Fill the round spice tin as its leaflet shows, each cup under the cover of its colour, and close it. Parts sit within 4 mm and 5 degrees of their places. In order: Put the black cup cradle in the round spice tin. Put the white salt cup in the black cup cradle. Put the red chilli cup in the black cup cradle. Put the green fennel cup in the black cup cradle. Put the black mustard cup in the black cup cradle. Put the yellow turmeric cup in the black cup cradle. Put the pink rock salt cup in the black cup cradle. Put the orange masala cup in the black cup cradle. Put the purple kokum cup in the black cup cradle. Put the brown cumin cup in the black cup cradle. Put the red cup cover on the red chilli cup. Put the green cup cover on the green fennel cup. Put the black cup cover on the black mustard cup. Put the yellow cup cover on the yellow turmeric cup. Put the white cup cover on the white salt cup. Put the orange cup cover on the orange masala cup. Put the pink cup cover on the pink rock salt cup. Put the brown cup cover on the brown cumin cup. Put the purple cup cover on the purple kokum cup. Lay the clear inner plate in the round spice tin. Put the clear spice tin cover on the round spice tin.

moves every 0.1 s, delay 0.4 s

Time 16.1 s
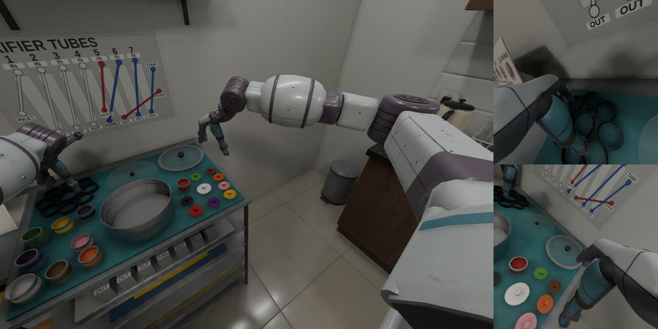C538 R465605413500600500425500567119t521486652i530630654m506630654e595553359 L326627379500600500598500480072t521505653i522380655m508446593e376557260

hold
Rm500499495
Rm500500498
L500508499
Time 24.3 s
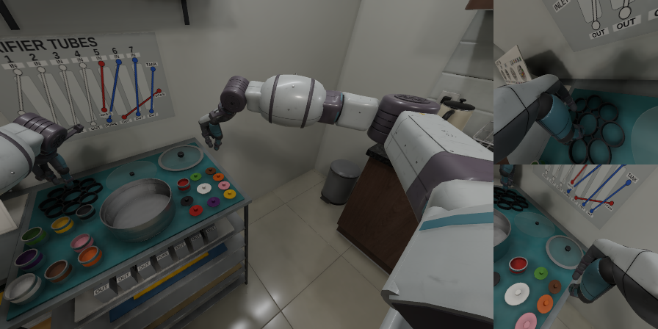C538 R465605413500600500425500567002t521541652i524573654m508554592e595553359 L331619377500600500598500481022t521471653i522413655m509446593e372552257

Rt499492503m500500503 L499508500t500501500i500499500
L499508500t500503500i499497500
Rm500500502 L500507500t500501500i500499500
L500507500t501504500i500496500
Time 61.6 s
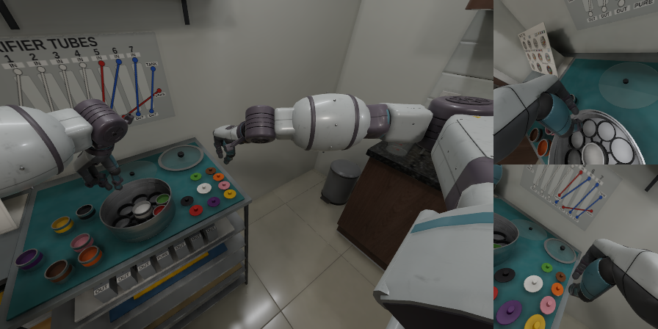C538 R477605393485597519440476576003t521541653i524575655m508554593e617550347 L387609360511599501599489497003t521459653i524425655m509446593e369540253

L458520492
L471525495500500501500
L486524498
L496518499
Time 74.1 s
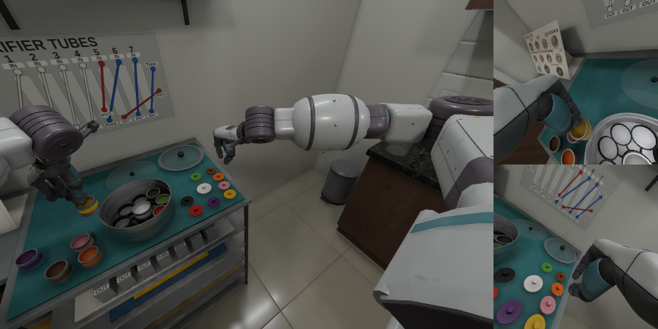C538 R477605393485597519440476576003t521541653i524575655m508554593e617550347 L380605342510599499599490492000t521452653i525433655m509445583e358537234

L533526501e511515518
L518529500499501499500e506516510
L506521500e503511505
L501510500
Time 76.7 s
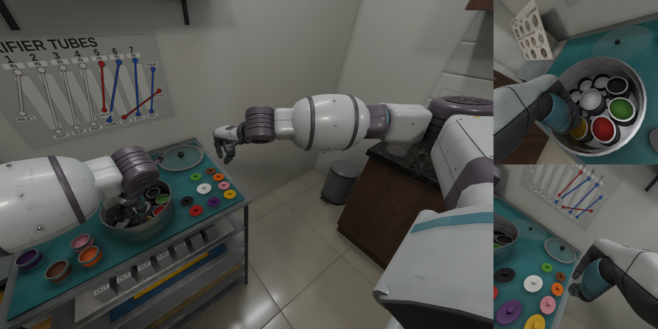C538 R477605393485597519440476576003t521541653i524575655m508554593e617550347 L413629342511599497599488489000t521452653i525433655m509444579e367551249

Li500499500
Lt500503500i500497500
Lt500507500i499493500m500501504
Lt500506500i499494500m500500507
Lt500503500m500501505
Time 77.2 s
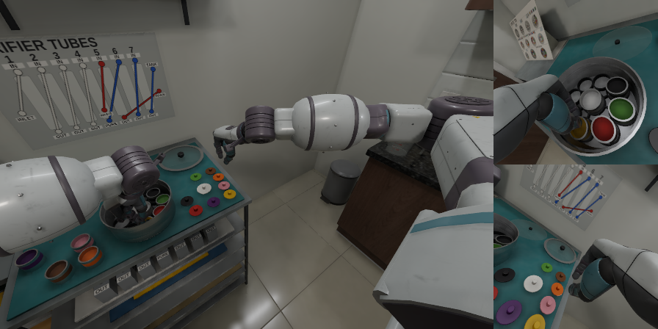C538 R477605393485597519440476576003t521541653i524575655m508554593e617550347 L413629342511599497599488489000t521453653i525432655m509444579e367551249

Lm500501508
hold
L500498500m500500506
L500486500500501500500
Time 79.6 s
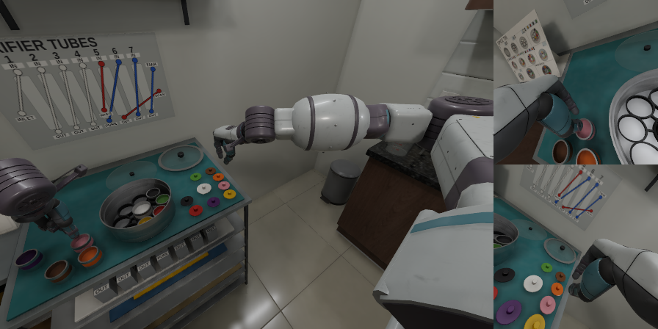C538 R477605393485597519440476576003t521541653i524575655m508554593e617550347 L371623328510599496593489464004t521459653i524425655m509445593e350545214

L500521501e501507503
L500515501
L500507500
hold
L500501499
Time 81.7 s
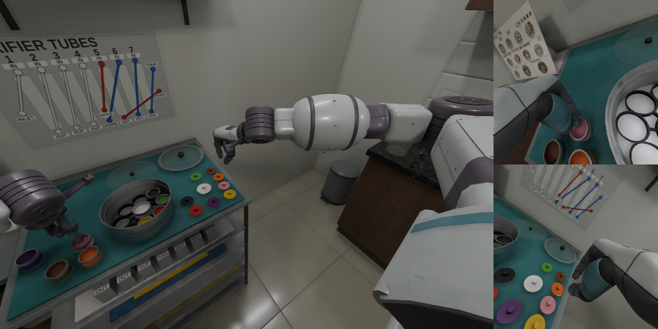C538 R477605393485597519440476576003t521541653i524575655m508554593e617550347 L371630328510599496592489463000t521453653i525436655m509446588e350548215

L538465519499508500500e507482523
L547481524499507500500t502488496m500500496e511489534
L549494525499507500500e512497536
L543502521500506500500e511502531
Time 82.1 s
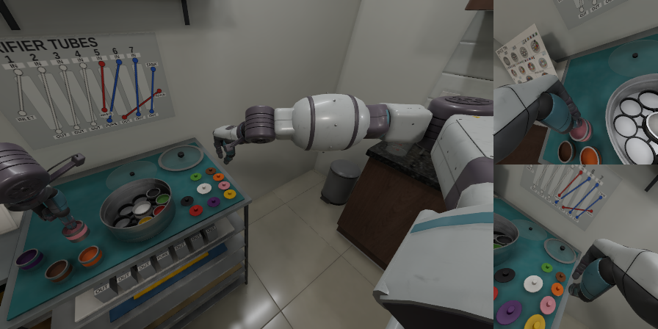C538 R477605393485597519440476576003t521541653i524575655m508554593e617550347 L375611331509599496589490456000t521453654i525436655m509446584e350540214

L533507516500505500500m500498499e510504525
L520518510500505500500e506509515
L510530505500505499500e502515506
L503531501500503499500
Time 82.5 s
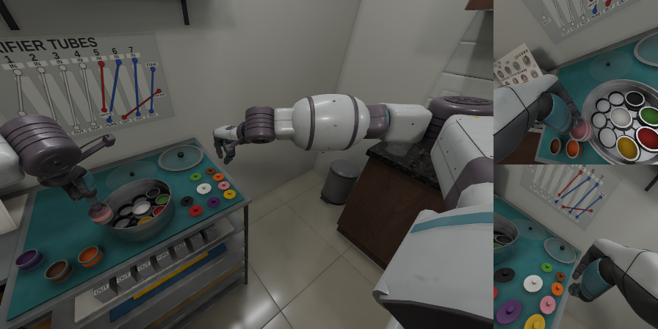C539 R477605393485597519440476576003t521541653i524575655m508554593e617550347 L394605339509599494584489447000t521453653i525436655m509446580e354535226

L500519501
L500508500501501500500
L501504499
L500500499
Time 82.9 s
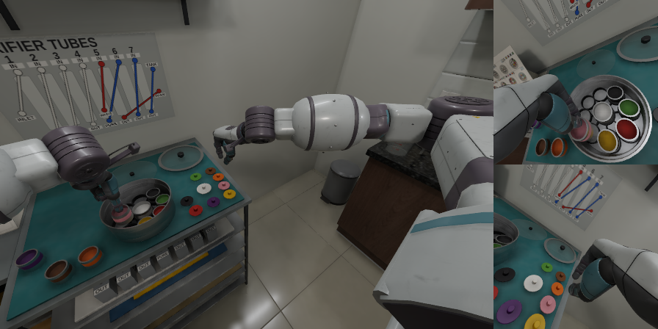C538 R477605393485597519440476576003t521541653i524575655m508554593e617550347 L401613343509599493580489441000t521453653i525436655m509444579e357539234

hold
hold
hold
L498507499
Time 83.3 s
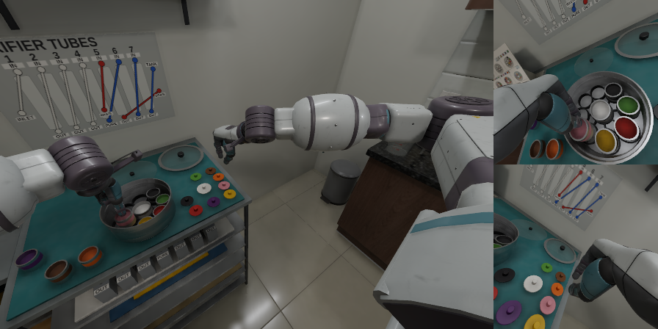C538 R477605393485597519440476576003t521541653i524575655m508554593e617550347 L401617343508599494580490440000t521453653i525436655m509444579e357542233

L497513497499500499500
L498517497
L499516499e500506500
L500515500e501505502
L500513500e501505501
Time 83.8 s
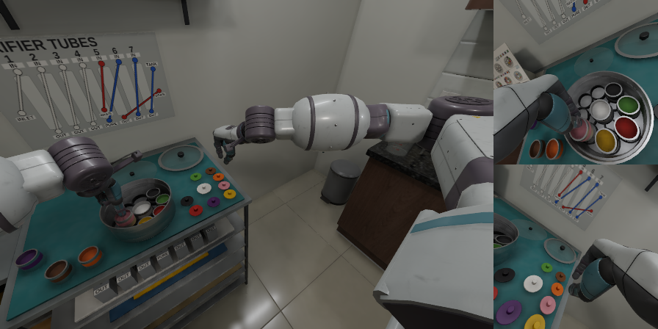C538 R477605393485597519440476576003t521541653i524575655m508554593e617550347 L401618343508599494580490440000t521453653i525436655m509444579e357543233

L500512500e501506501
L499511500
L499508500
L500503500
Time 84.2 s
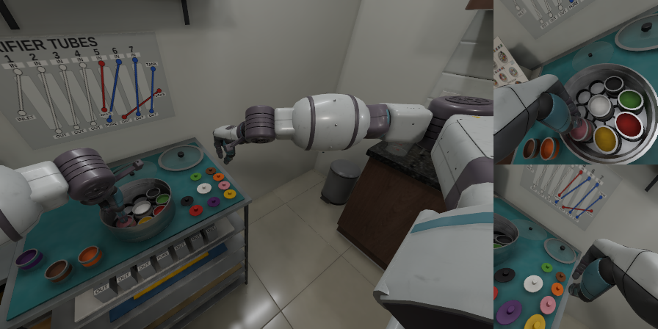C538 R477605393485597519440476576003t521541653i524575655m508554593e617550347 L401624342509599493579488440000t521453653i525436655m509444579e357546233

hold
hold
Lt501494498i501505498
Lt500499500i500499500
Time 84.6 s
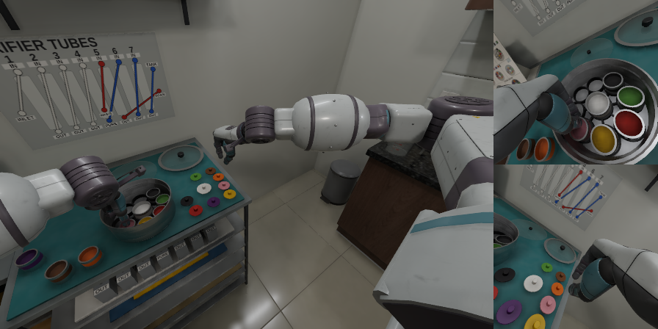C538 R477605393485597519440476576003t521541653i524575655m508554593e617550347 L400629342509599493579488440000t521453653i525436655m509444579e357548233

Lt500501500
hold
Li499497501
Lt500500499
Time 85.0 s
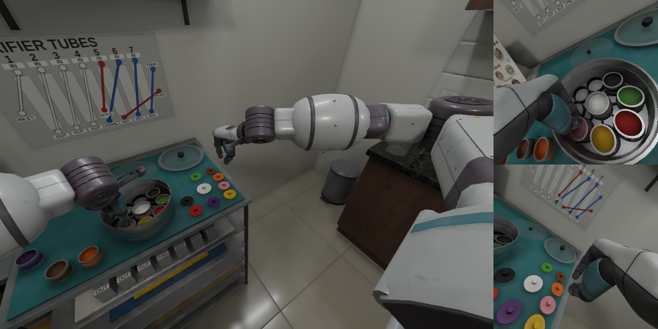C538 R477605393485597519440476576003t521541653i524575655m508554593e617550347 L400629342509599493579488440000t521454653i525436655m509444579e357548233

Lt500503499i498490502m500500501
Lt500508499i498488499m500501506
Lt500506500i498487500m500500507
Lt500502501i499492500m500500507
Lt500499500i500499499m500499505
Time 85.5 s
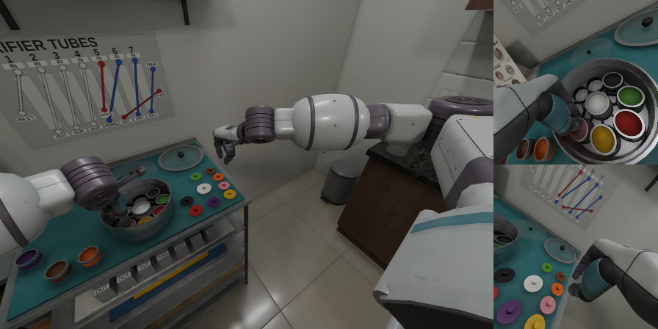C538 R477605393485597519440476576003t521541653i524575655m508554593e617550347 L400629342509599493579488440000t521456654i525434655m509444579e357548233

Lt501497500
L499492500500499500500m500500503
L499480500500497500500t500498500i500501500
L498468497500493500500e500483501
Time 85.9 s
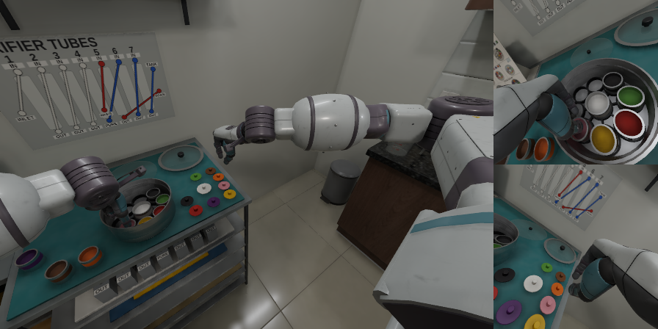C538 R477605393485597519440476576003t521541653i524575655m508554593e617550347 L400629342509599493579488440009t521462653i523422656m509444586e357548233

L495462492500487501500m500501502e499480499
L490463484500482501500m500502503e497481494
L484472475500481500500e495486487
L479482468500481500500
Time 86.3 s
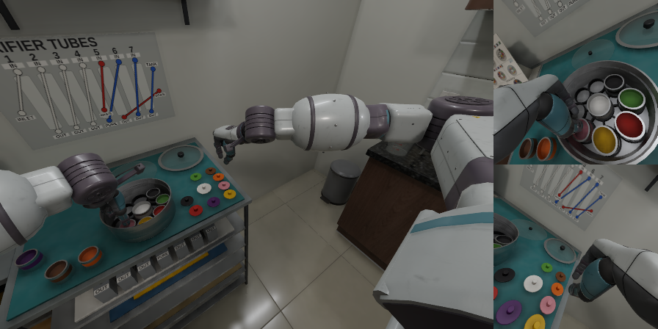C538 R477605393485597519440476576003t521541653i524575655m508554593e617550347 L400625342509599493580488442005t521459653i524424655m509444590e357547233

L475492464499480500500
L475502463499480500500i500499500
L476510464499481500500e492505476
L480519470499481500500e494508482
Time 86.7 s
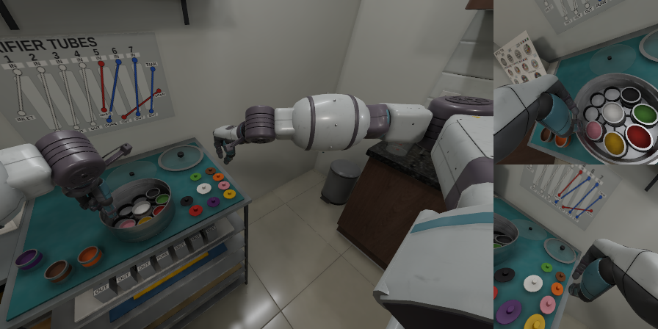C539 R477605393485597519440476576003t521541653i524575655m508554593e617550347 L396611336510599496591489461003t521459653i524425655m509446593e355540230

L486528479499482500500e498513493
L493529488499487501500
L497522496499493501500
L500513499
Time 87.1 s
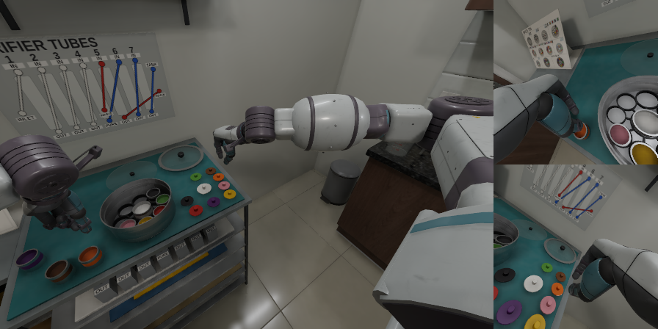C538 R477605393485597519440476576003t521541653i524575655m508554593e617550347 L388610324511599499598489484003t521459653i524425655m509446593e352541219

L500506500
hold
hold
hold
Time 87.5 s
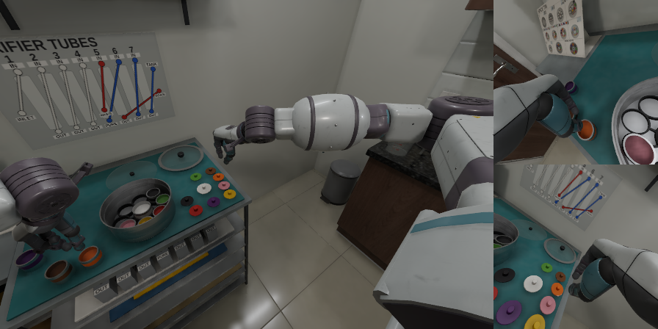C538 R477605393485597519440476576003t521541653i524575655m508554593e617550347 L382621316511599501599489506004t521459653i524424655m509446593e351546217

hold
L500510501
L500518500
L500521500
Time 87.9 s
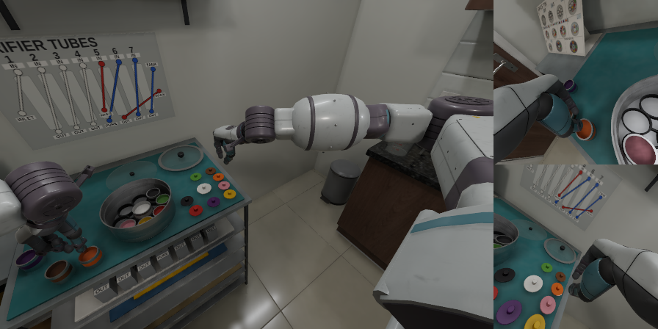C538 R477605393485597519440476576003t521541653i524575655m508554593e617550347 L382622316511599501599489506004t521459653i524424655m509446593e351547218

L500515500
hold
hold
L500501500t500501500
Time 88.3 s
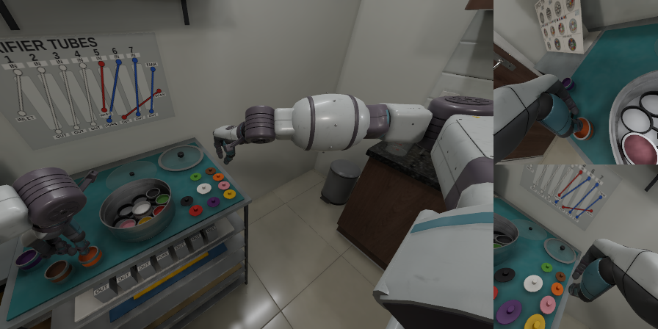C538 R477605393485597519440476576003t521541653i524575655m508554593e617550347 L382627316511599500599489506004t521459653i524424655m509446593e351549218

Lt500497500i500503500e500496501
Lt500495500i500504500
Li500505500
Lt500495500i500505500
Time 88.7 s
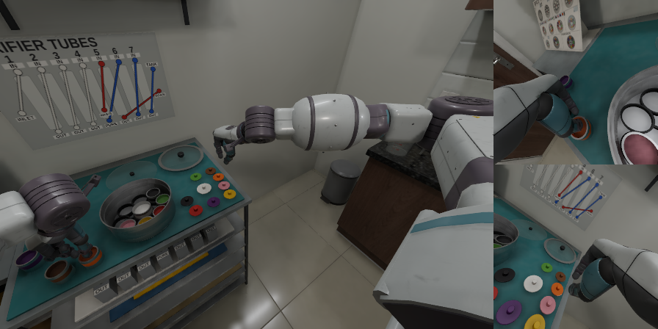C538 R477605393485597519440476576003t521541653i524575655m508554593e617550347 L382630316510599500599490506004t521459653i524424655m509446593e351551218

Lt500494500i500505500
Lt500494500i500505500
Lt500494499
Lt501496498i501504498m500500499
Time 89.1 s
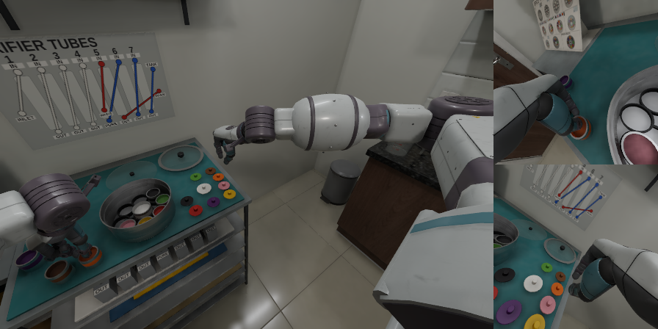C538 R477605393485597519440476576003t521541653i524575655m508554593e617550347 L382630316511599501599489506000t521456654i524428655m509446593e351550218

Lt501493497i501508497m500500496
Lt502490496i502510496
L500494500500498500500t501490497m500500496
L500482500500495500500m500500496
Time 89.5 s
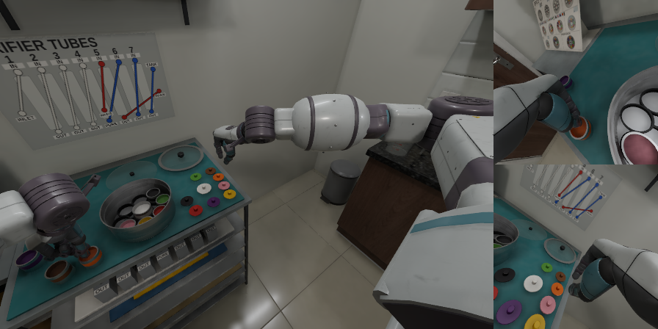C538 R477605393485597519440476576003t521541653i524575655m508554593e617550347 L382630316511599501599489506000t521452654i524432656m509446593e351550218

L500468502500491500500m500500496
L502458505500486500500m500500496e504473515
L504455511499482500500m500500496e508454525
L505456518499481500500e514442533
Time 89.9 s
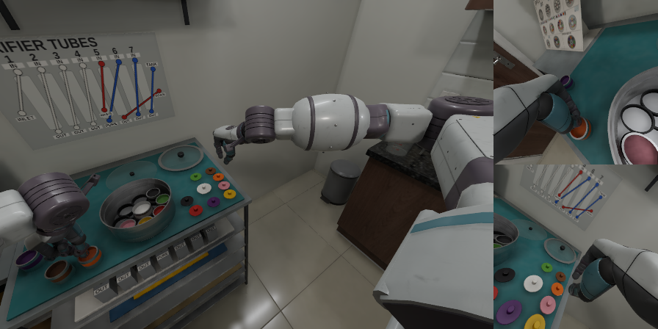C538 R477605393485597519440476576003t521541653i524575655m508554593e617550347 L383628316511599501599489508000t521451653i525433655m509446588e352550218

L508466528499482500500m500500496e521442540
L510479537499482500500e528455549
L512491543499481500500e533468554
L512499546499481500500t502490497m500499498e534482553
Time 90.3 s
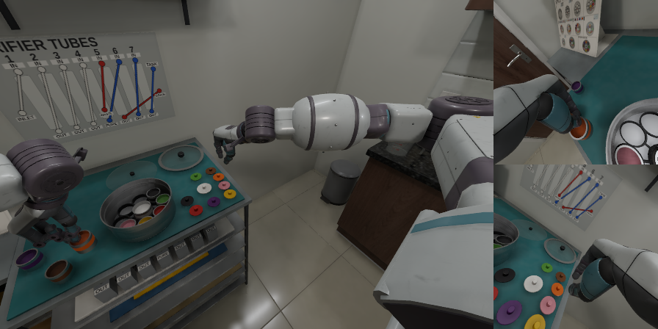C538 R477605393485597519440476576003t521541653i524575655m508554593e617550347 L384612319511599503595489528000t521451653i525433655m509446583e353539223

L512502547500482501500e537486552
L512505546500482501500e537498550
L512504546501482501500e536507546
L513511543500481500500e535520543
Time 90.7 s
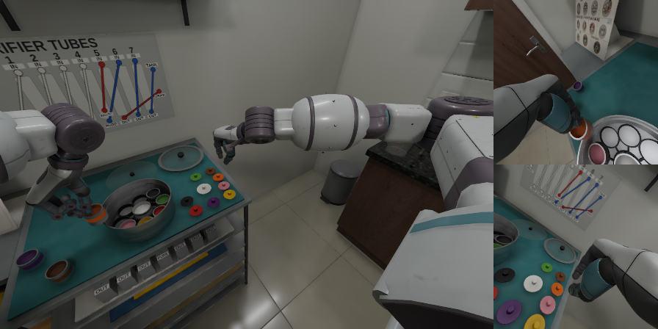C538 R477606394485597519440476576003t521541653i524575655m508554593e617550347 L388605334510599505585489552000t521451653i525433655m509446580e363521242

L511517538501483500500e533524540
L508524529501485500500e527525531
L505523518501489500500
L502516508501494501500
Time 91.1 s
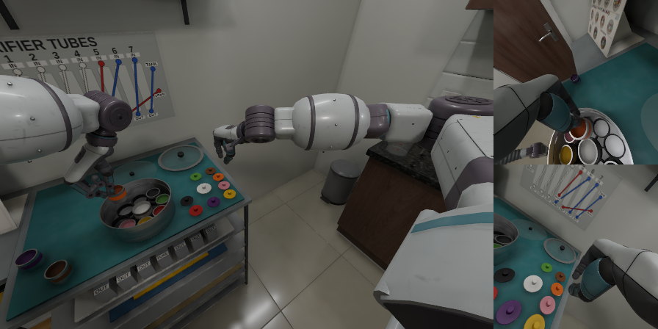C538 R477605393485597519440476576003t521541653i524575655m508554593e617550347 L393607353507599507568490572000t521451653i525433655m509445579e379520262

L500508501501498501500
L499504499
hold
L500501500
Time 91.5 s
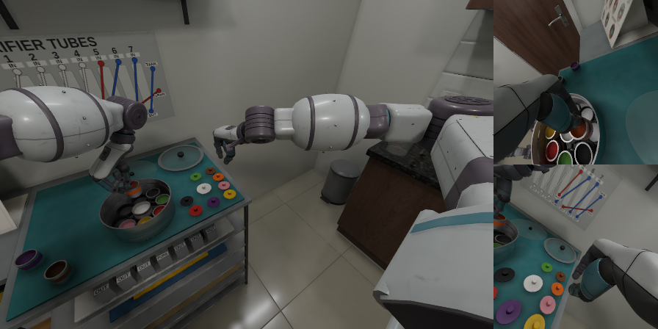C539 R477605393485597519440476576003t521541653i524575655m508554593e617550347 L396615363506599508553490584000t521451653i525433655m509445579e391529275

hold
R500500500
hold
hold
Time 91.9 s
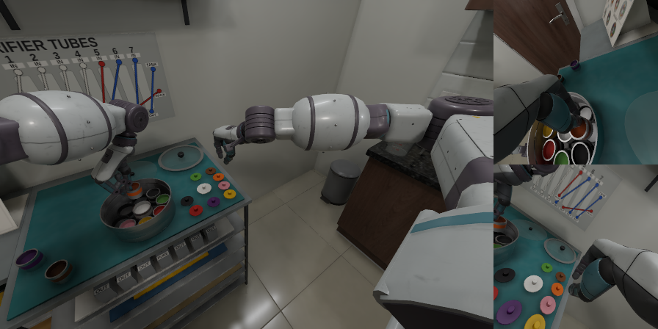C538 R477605393485597519440476576003t521541653i524575655m508554593e617550347 L396617364505599509552490585000t521451653i525433655m509445579e391531276

L498507502500500498500
L497513505500500497500
L497517504500500497500
L499515502
L500515500
L501513499
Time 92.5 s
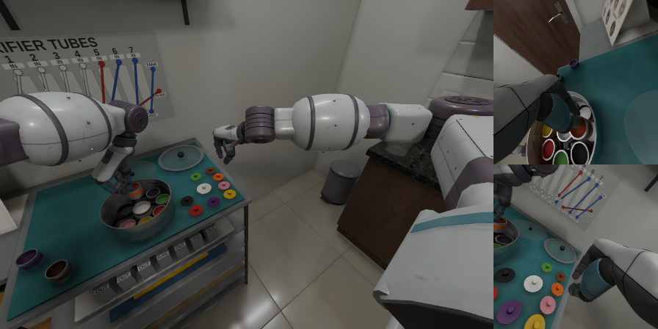C538 R477605393485597519440476576003t521541653i524575655m508554593e617550347 L395619364507599509552489585000t521451653i525433655m509445579e391532276

L500512500
L499511500501500500500
L500508500
hold
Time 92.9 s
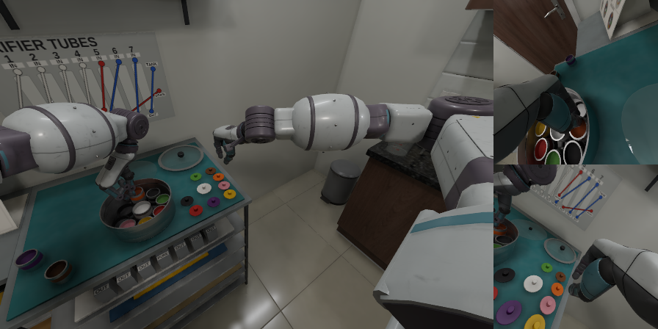C538 R477605393485597519440476576003t521541653i524575655m508554593e617550347 L395625365509599509552488585000t521451653i525433655m509445579e392537277

hold
hold
Lt501495499i500505499
Lt500501500i500501500
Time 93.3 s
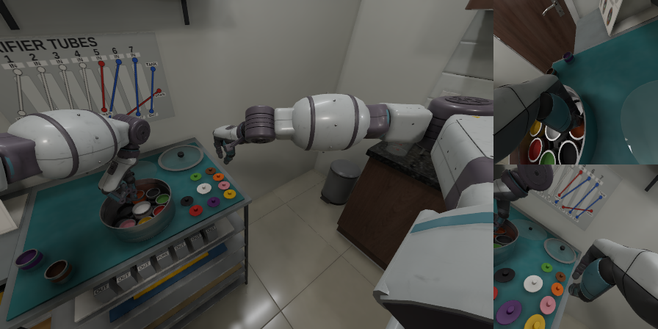C538 R477605393485597519440476576003t521541653i524575655m508554593e617550347 L395629365509599510552487584000t521451653i525433655m509445579e392539277

Li500499500
hold
Lt500500499i500499500
Lt500501500i500499500
Lt500505500i499495500m500500501
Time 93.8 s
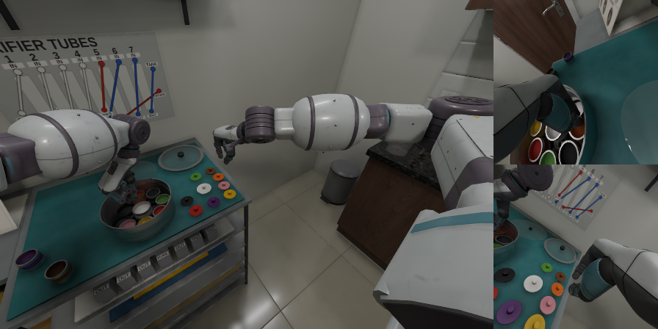C538 R477605393485597519440476576003t521541653i524575655m508554593e617550347 L395629365509599510552487584000t521453653i525433655m509445579e392539277

Lt500506500i499494499m500501507
Li499495500m500503507
Lt501502500m500501508
L500493500500501500500m500499505e500493500
L499482500500503500500m500499505e499486500
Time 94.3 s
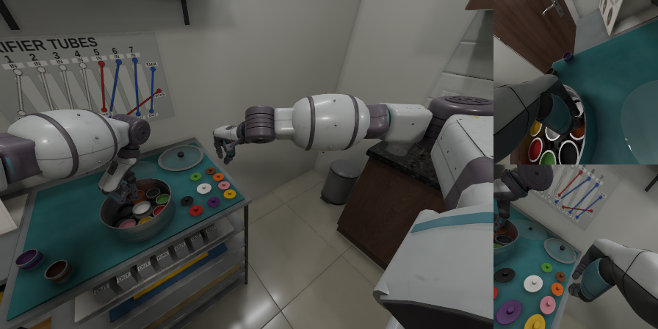C538 R477605393485597519440476576003t521541653i524575655m508554593e617550347 L395629365509599510552487584000t521456653i524429655m509445579e392539277

L498473499500507500500e495479494
L495472496499514500500m499500503
L491474492499518501500
L487477489499520501500m500499502
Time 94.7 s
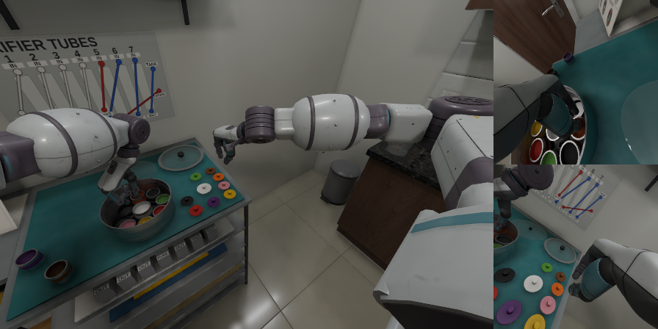C539 R477605393485597519440476576003t521541653i524575655m508554593e617550347 L395627365509599510553487584003t521459653i524425655m509446589e392538277

L484481486500520500500
L482485484500520500500m500500501e479478475
L480488483500520500500
L480489482500520501500
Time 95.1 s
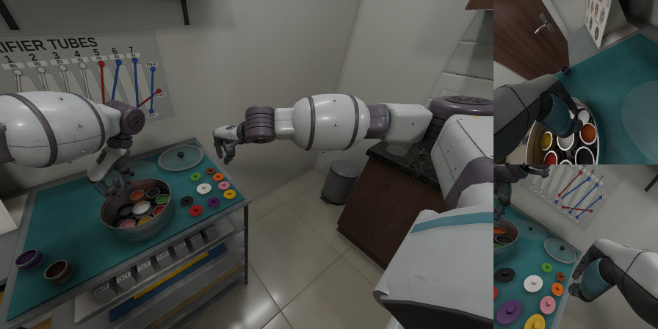C538 R477605393485597519440476576003t521541653i524575655m508554593e617550347 L393617364510599507566488574003t522459653i524425655m508446592e388530273

L480491481500519501500
L479493481500519501500
R494499496 L478494482500520500500e480487469
R483499489 L479495481500520500500
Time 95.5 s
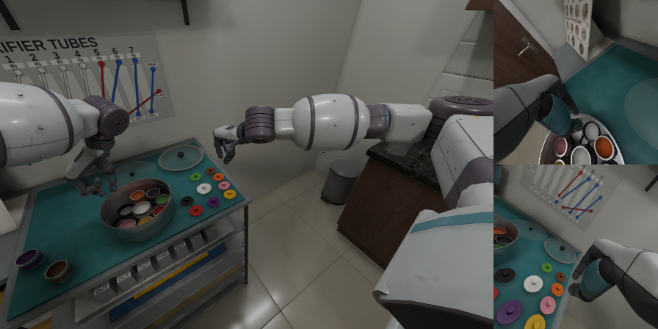C538 R477605393485597519440476576003t521541653i524575655m508554593e617550347 L385610357511599504586489549003t522459653i524425655m508446593e380521263

R470499480 L479496481500520500500
R459499473 L478496481500520501500
R453500469e455511523 L478498481500519501500
R451501468e450511523 L478498481501519500500
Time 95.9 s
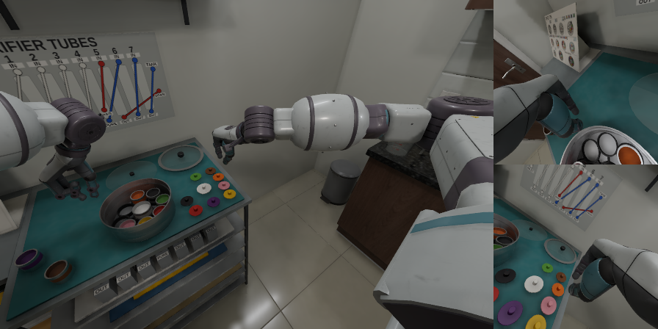C538 R477605393485597519440476576003t521541653i524575655m508554593e616550347 L377607350510599501596490527003t522459653i524425655m508446593e371516251

R452500468e448511521 L479498480501520500500
R453502467e447513519 L479499479501520500500
R452500468e444512516 L479498481501520500500
R452501468e442511514 L478499481501520500500
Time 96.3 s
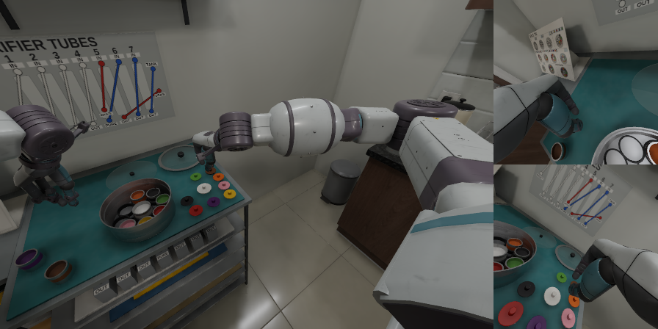C538 R459605382485597519440476576003t521541653i524575655m508554593e603555355 L368606341509600497600491495003t522459653i524425655m508446593e363513237

R452501468 L478500481501519500500
R453502468 L478501479500519500500e489505460
R453502468 L478500480501520500500e491503460
R453502467 L479499480501520500500e492505460
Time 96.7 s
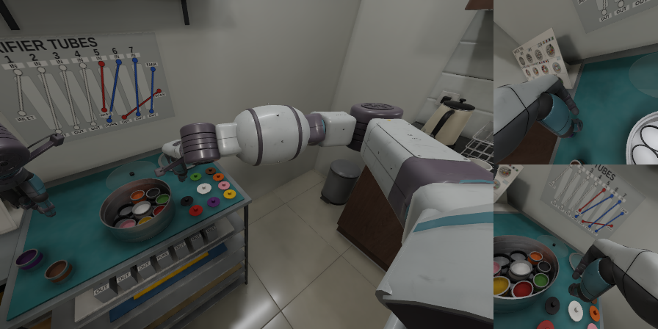C538 R442605370485597519440476576003t521541653i524575655m508554593e581560363 L360605334508600496595492470003t522459653i524425655m508446593e356513221

R453503467 L479500480501520500500e493507461
R452502468 L478500481501520500500e495506464
R452503469e440506492 L478500481501519500500
R453505468e442506489 L479501480501519500500
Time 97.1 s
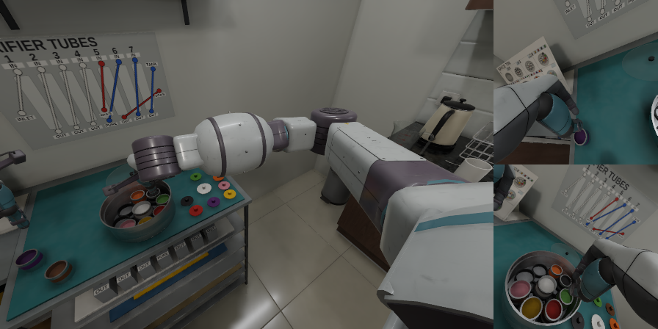C538 R420606355485597519440476576003t521541653i524575655m508554593e557564367 L350605325505600494581492442003t522459653i524425655m508446593e351514205

R452502468e443504486 L478498481502520500500
R453505467e444506483 L478501479501520500500
R453506468e446506481 L479501479501520500500
R453506469e448505478 L479500481501520499500
